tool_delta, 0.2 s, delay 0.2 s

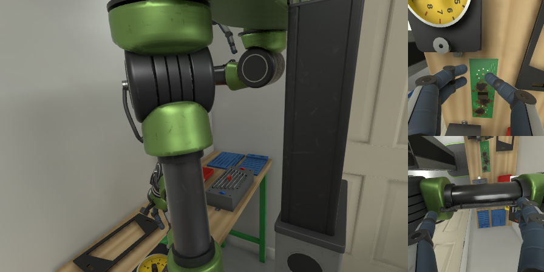R 40 -42 824, 0 100 0, -85 0 53, 126, tips 0 -75 146, 12 74 147, -12 74 147. L -172 531 637, 6 100 -4, -80 7 59, 28, tips 0 23 146, 12 -22 146, -12 -22 147. Base. Camera 1471, -2 31 95, 100 7 0

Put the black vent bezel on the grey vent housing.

R501500500500500500500 L564591523500499495501t500500499i500500500m500500500 B500500500
